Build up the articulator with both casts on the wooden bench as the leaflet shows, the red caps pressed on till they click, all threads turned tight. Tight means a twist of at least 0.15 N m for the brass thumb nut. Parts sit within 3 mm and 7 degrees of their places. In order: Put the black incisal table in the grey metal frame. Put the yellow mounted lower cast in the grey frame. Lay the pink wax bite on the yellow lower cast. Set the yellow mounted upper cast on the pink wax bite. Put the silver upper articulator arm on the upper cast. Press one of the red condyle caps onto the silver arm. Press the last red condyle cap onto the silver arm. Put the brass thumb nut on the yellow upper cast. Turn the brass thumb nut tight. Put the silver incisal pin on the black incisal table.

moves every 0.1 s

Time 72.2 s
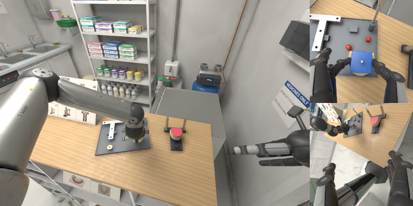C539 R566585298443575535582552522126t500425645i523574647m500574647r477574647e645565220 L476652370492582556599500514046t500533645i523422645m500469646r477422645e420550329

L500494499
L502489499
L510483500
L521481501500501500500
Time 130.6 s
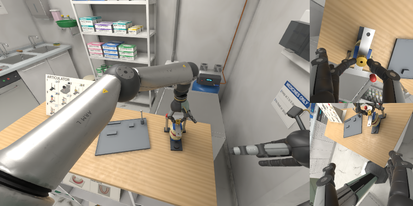C539 R565585298443575535582552522126t500425645i523574647m500574647r477574647e644565220 L532633377504600500401504488023t500522644i523412640m500481646r477422645e477546325

L498505498
L498505498
L498504498
L498504498
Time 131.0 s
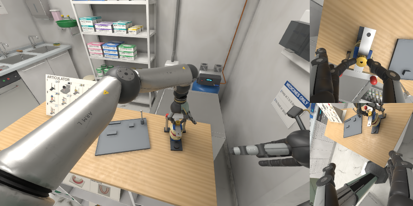C539 R565585298443575535582552522126t500425645i523574647m500574647r477574647e644565220 L532635377504600500401504488023t500522644i523412640m500481646r477422645e477547325

L498499498
hold
hold
hold
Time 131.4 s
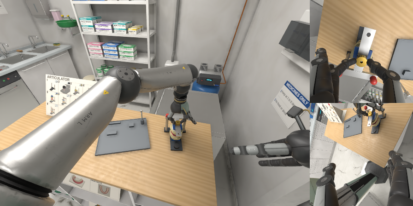C539 R565585298443575535582552522126t500425645i523574647m500574647r477574647e644565220 L532635377504600500401504488023t500522644i523412640m500481646r477422645e477547325

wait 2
Lt500484494m500523490
L498500499500500502500t500479491m500531485
L499501499500500503500t500478491
L499501498m500532484
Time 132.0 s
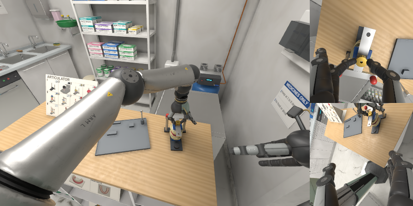C539 R565585298443575535582552522126t500425645i523574647m500574647r477574647e644565220 L533635377501600500401501488022t500521644i523412640m500481645r477422645e481548324

L498502498500505501500
L498502499500522500500
L498501498500538500500
L498502498500545500500
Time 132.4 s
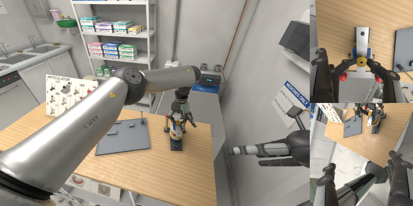C539 R565585298443575535582552522126t500425645i523574647m500574647r477574647e644565220 L533635377501600500400501510022t500521644i523412640m500482645r477422645e481546324

L498502498500546500500
L498502498500546500500
L498502498500545500500
L499502499500545500500
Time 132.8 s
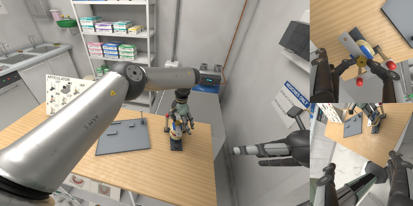C539 R565585298443575535582552522126t500425645i523574647m500574647r477574647e644565220 L532635377500600500435500576022t500521644i523412640m500482645r477422645e481542323

L499502499500546500500
L499502498500546500500
L498502498500546500500
L498502498500546500500
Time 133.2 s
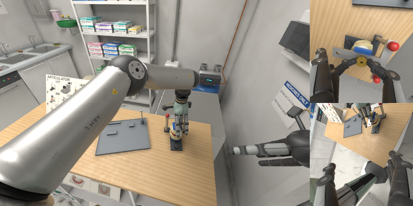C539 R565585298443575535582552522126t500425645i523574647m500574647r477574647e644565220 L532636377500600500496500600022t500521644i523412640m500482645r477422645e482538322

L499503498501546500500
L499502498501546500500
L499502498500546501500
L499503498500546501500
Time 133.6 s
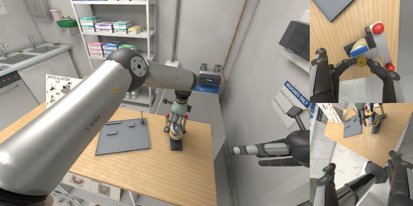C539 R565585298443575535582552522126t500425645i523574647m500574647r477574647e644565220 L533636378499600501560500580022t500521644i523412640m500482645r477422645e483534320

L499503497501546501500
L499503497501546501500
L499503497500546501500
L499503497500546501500
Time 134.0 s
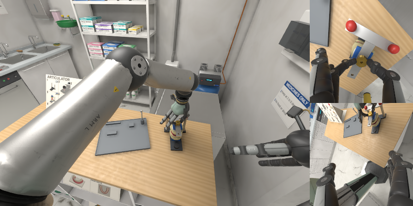C539 R565585298443575535582552522126t500425645i523574647m500574647r477574647e644565220 L533636377498600504597501525022t500521644i523412640m500482645r477422645e483533320

L499504497500537500500
L499504497500520500500
hold
hold
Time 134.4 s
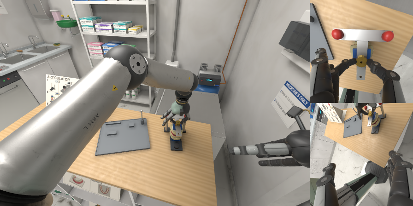C539 R565585298443575535582552522126t500425645i523574647m500574647r477574647e644565220 L533636378499600505600502491022t500521644i523412640m500482645r477422645e483532320

L499499498t500482493m500525489
Lt500493498m500510497
Lt500501500m500501500
Lm500500499
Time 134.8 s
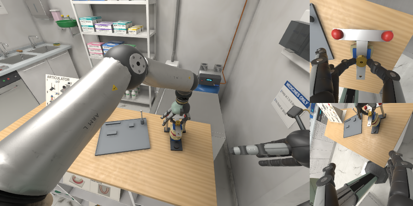C539 R565585298443575535582552522126t500425645i523574647m500574647r477574647e644565220 L533635377499600504600502491024t500522644i523412640m500480646r477422645e483532320

L498498498497500499500t500501500m500500499
L498497499495496498500t500501500m500500499e500513504
L499498500497477498500t500502500m500499500e499523507
L500499500499457500500t500505500i500496497m500495501r500493497e502531507
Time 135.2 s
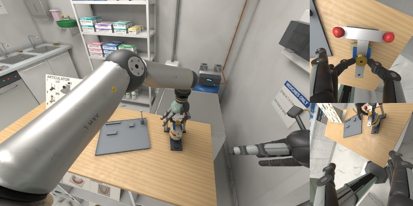C539 R565585298443575535582552522126t500425645i523574647m500574647r477574647e644565220 L533635377501600500600499505028t500524644i523412640m500478645r477422645e481536322

L498499498499447501500t500505500i500491493m500494501r500486492e505529504
L497500497500445501500m500494501r500486492
L498499498500445501500i500493495m500497501r500487491
L498499498500446501500i500489491m500499500r500489491
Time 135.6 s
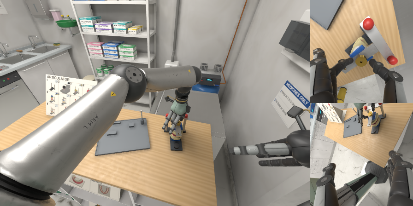C539 R565585298443575535582552522126t500425645i523574647m500574647r477574647e644565220 L533635377500600500565500576038t500528644i523407637m500472646r477407637e482545323

L498500498500445501500i500491492r500491493e507510499
L497500498500446501500i500496496m500501500e505504498
L498499498500445501500i500498498e505502499
L498499498500445500500e504503497
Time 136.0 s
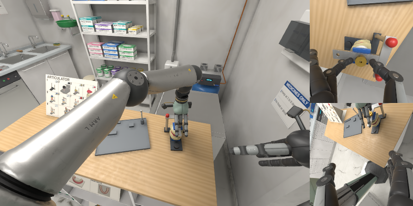C539 R565585298443575535582552522126t500425645i523574647m500574647r477574647e644565220 L532635377500600499499501600039t500529644i523399631m500472646r477398629e483547323

L498499498500445500500i500498499e503502498
L498499498500446500500e503502498
L498499498500446501500e505502499
L498500498500449501500e504501499
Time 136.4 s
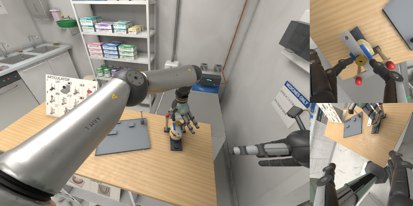C539 R565585298443575535582552522126t500425645i523574647m500574647r477574647e644565220 L533635377500600499419500558038t500529644i523398630m500473647r477398629e483547323

L498499498500468500500i500499499
hold
L497499498500498500500
hold
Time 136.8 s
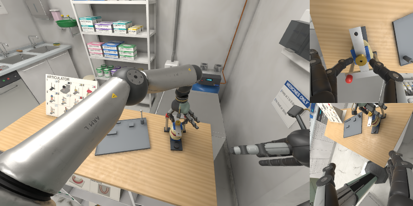C539 R565584298443575535582552522126t500425645i523574647m500574647r477574647e644565220 L533634377500600499406500533038t500529644i523399630m500473647r477398630e482547323

hold
L499499497t500499500m500502500
L499498496501501500500t500496500m500505500
L499498496t500492500m500508500
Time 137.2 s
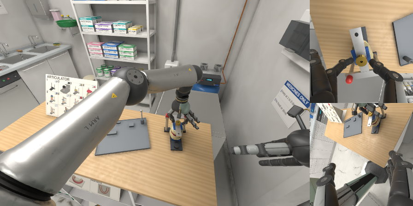C539 R565585298443575535582552522126t500425645i523574647m500574647r477574647e644565220 L533634377500600500406500533035t500528644i523399630m500475647r477398630e482546323

Lt500490500m500505500
Lt500496500m500505500
Lt500501500m500505500
Lt500496499i500499499m500507498
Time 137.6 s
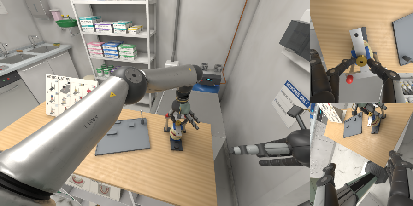C539 R565585298443575535582552522126t500425645i523574647m500574647r477574647e644565220 L533634376500600500406500534025t500523645i523399631m500480647r477398630e482546323

Lt500487496i500502501m500518493r500503502
Lt500479492i500505504m500528487r500506505
Lt500479491i500506505m500529485r500506505
L497499499t500478491i500505504m500530485r500506505
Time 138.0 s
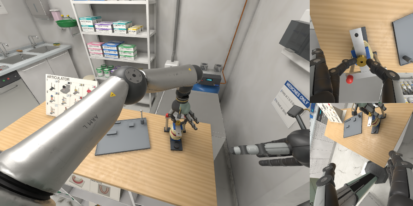C539 R565585298443575535582552522126t500425645i523574647m500574647r477574647e644565220 L533634376500600500406500534021t500521644i523406637m500482646r477403634e482546323

L497499501i500504503r500506505
L497500500t500479492r500507505
L497501498i500503502
hold
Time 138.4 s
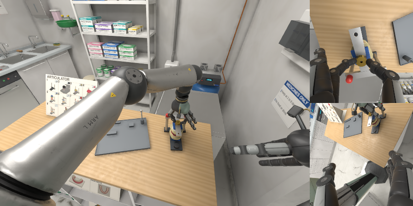C539 R565585298443575535582552522126t500425645i523574647m500574647r477574647e644565221 L533634377500600500406500534021t500520644i523411640m500481646r477411640e482546323

Lm500531485r500503502
Li500501500r500503502
hold
Lt500479491i500503501m500532484
L498502498t500478491i500505503m500533483
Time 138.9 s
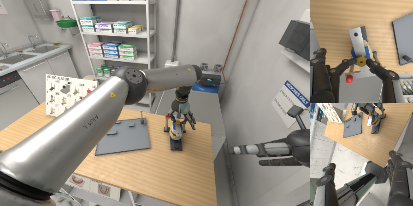C539 R565585298443575535582552522126t500425645i523574647m500574647r477574647e644565221 L533634377500600500406500534021t500520644i523413641m500481646r477414642e482546323

L498502498500503500500i500506503
L498502498500519499500i500506503
L498502499500536499500
L497502499500544500500t500478490i500504502
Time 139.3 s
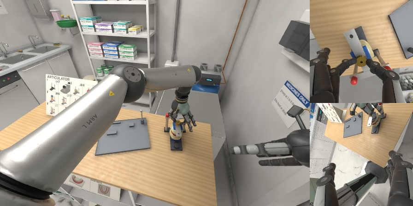C539 R565585298443575535582552522126t500425645i523574647m500574647r477574647e644565221 L533635377501600500414500551021t500520644i523419644m500481646r477414642e481545324

L498502499500546500500
L498502499500547500500
L498502498500547500500
L499502498500547500500
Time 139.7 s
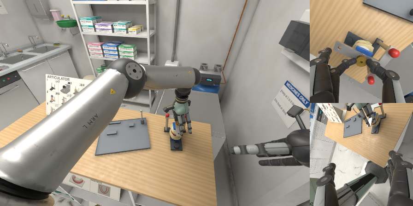C539 R565585298443575535582552522126t500425645i523574647m500574647r477574647e644565221 L532635377500600500473500596021t500520644i523422645m500481646r477414642e481540323

L499503498500547500500
L499502498500547500500
L499502497500546500500
L499503497500546501500
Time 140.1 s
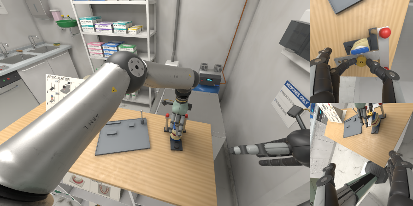C539 R565585298443575535582552522126t500425645i523574647m500574647r477574647e644565221 L533635377500600501533499594021t500520644i523422645m500481646r477414642e482535321

L499503497500547501500
L499503497500547500500
L499503497500546500500
L498503497500547501500
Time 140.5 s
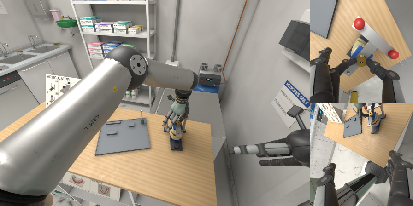C539 R565585298443575535582552522126t500425645i523574647m500574647r477574647e644565221 L533635377499600502589500545021t500520644i523422645m500481646r477414642e483533320

L499504496501547501500
L499504496501540501500
L498504497500524500500
L498504497499508500500
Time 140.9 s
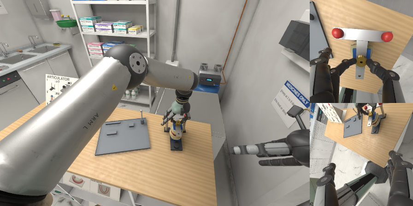C539 R565585298443575535582552522126t500425645i523574647m500574647r477574647e644565221 L533635377500600504600501492021t500520644i523422645m500481646r477414642e482532320

hold
hold
L498499498t500485495m500523491
L498499497t500497499m500506499
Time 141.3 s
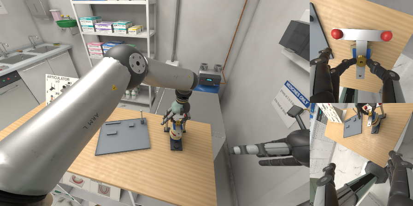C539 R565585298443575535582552522126t500425645i523574647m500574647r477574647e644565221 L533635377499600504600501491021t500520644i523422645m500481646r477414642e482532320

Lt500501500m500499500
hold
L498500497498500500500
L499500498496497499500t500501500m500500499e503514503
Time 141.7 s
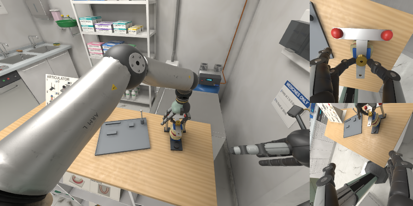C539 R565584298443575535582552522126t500425645i523574647m500574647r477574647e644565220 L533635377499600502600501491025t500523644i523422645m500479647r477414642e482532320

L499499500497478499500t500503500m500497500e502524506
L499499500499458500500t500507500i500490495m500493500r500493495e502532507
L498500499500449501500t500506500i500486492m500492500r500489492
L497500497500447501500t500504500i500483489m500496500r500488491e506524501
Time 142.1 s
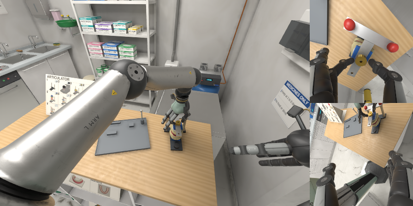C539 R565585298443575535582552522126t500425645i523574647m500574647r477574647e644565220 L533635377500600499591500541036t500528645i523414641m500473647r477408638e482542322

L498499498501447501500i500485489r500491492
L497499498500447501500i500489492r500494495e508514498
L498499498500448501500i500493495r500496496e507506498
L498500498500448501500e505503499
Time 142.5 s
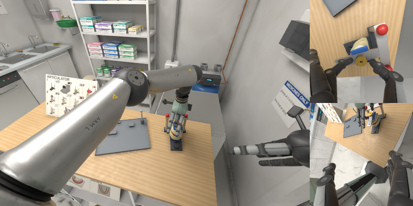C539 R565585298443575535582552522126t500425645i523574647m500574647r477574647e644565220 L533635377500600499542501591039t500529645i523399631m500472647r477399631e483547323

L498500498500448501500i500499499
L498499498500447500500r500499499e503502498
L498499497501447500500r500499500
L497498498501447501500i500498498e502502500
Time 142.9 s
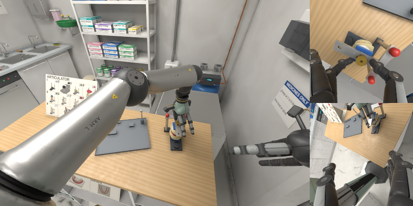C539 R565585298443575535582552522126t500425645i523574647m500574647r477574647e644565220 L533635377500600500457500590039t500529645i523399631m500472647r477397629e482547323

L498500497500447501500e506502498
L498499498500448500500e504501497
L498499498500447500500e504504498
L498500498500451500500e504504498
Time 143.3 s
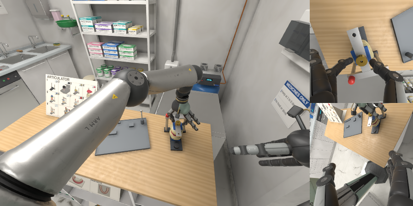C539 R565585298443575535582552522126t500425645i523574647m500574647r477574647e644565220 L533635377500600500409500542039t500529645i523399631m500472647r477397629e483548323

L498499498500469500500
L497499498500489500500
hold
L498499498
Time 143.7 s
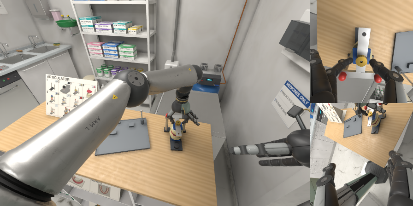C539 R565585298443575535582552522126t500425645i523574647m500574647r477574647e644565220 L533635377500600499400500505039t500529645i523399631m500472647r477397629e483548323

hold
hold
L498498498
L498497498t500499500i500498498m500502500
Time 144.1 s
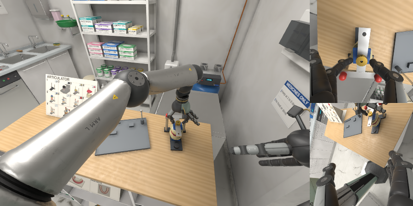C539 R565585298443575535582552522126t500425645i523574647m500574647r477574647e644565220 L533634377500600499400500505039t500529645i523399631m500472647r477397629e483548323

L498498497501500500500t500495500m500505500
L498500497t500492500m500508500
Lm500503500
Lt500495499i500499499m500509498r500501501
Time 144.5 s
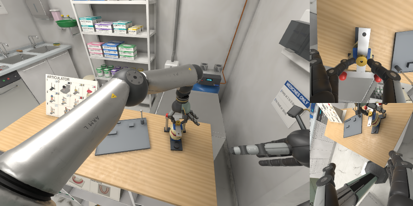C539 R565585298443575535582552522126t500425645i523574647m500574647r477574647e644565220 L533634377500600500400500505027t500523645i523400631m500478647r477397629e483547323

Lt500489496i500501501m500519493r500504503
Lt500487495i500505504m500521492r500507506
Lt500482493i500506505m500526488r500506505
Lt500481492i500507505m500527487r500506505
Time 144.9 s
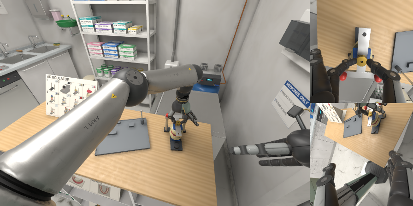C539 R565585298443575535582552522126t500425645i523574647m500574647r477574647e644565220 L533635377500600500400500505021t500521644i523405636m500482645r477404635e483547323

L497499499t500480492i500506504m500528487r500506505
L497499500i500505503r500506504
L497500500i500506504
L497501499i500507504r500504502
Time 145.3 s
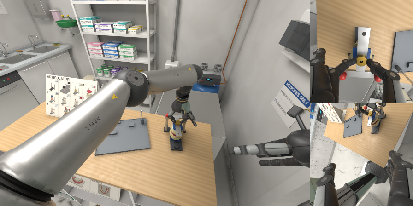C539 R565585298443575535582552522126t500425645i523574647m500574647r477574647e644565220 L533635377500600500400500505021t500521644i523412641m500482645r477411639e483548323

L497501498r500505503
Lr500506503
Li500503501r500506503
Li500503501
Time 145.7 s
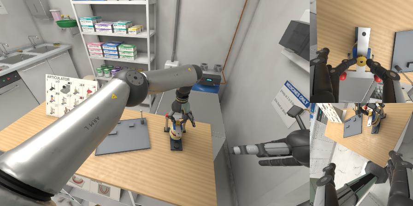C539 R565585298443575535582552522126t500425645i523574647m500574647r477574647e644565221 L533635377500600500400500505021t500521644i523419644m500482645r477418643e483548323

Lt500480492i500504502m500530485r500505502
hold
L498502498500503500500t500479491i500503501m500531484
L498502498500519499500
L498502499500536499500
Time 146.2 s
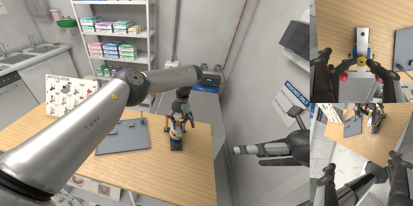C539 R565585298443575535582552522126t500425645i523574647m500574647r477574647e644565221 L533635377500600500401500510021t500521644i523422645m500482645r477421644e482547323

L497502499500545500500
L498502498500547500500
L498502499500547500500
L498502499500546500500
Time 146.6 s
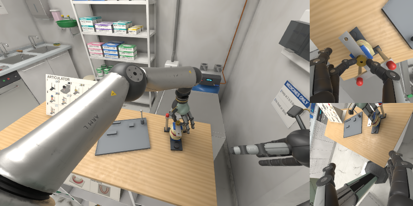C539 R565585298443575535582552522126t500425645i523574647m500574647r477574647e644565221 L533635377500600500427500569021t500520644i523423645m500482645r477421645e482543323

L498502499500546500500
L498503498499547500500
L498503498499547500500
L499502498500546501500
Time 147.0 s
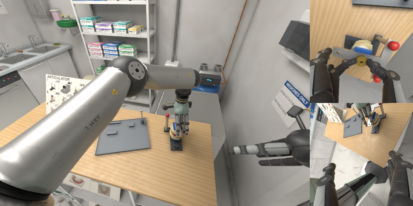C539 R565585298443575535582552522126t500425645i523574647m500574647r477574647e644565221 L533635377499600500488500599021t500520644i523423645m500482645r477421645e482538322

L499503498500547501500
L499503498500547501500
L498503498500547500500
L498503498499546500500
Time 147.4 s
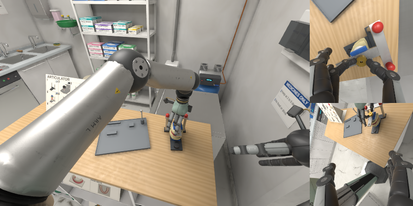C539 R565585298443575535582552522126t500425645i523574647m500574647r477574647e644565221 L533635377498600502554500584021t500520644i523423645m500482645r477421645e484534320

L499503497500546501500
L499503497500547501500
L499503497500547501500
L498503497500546501500
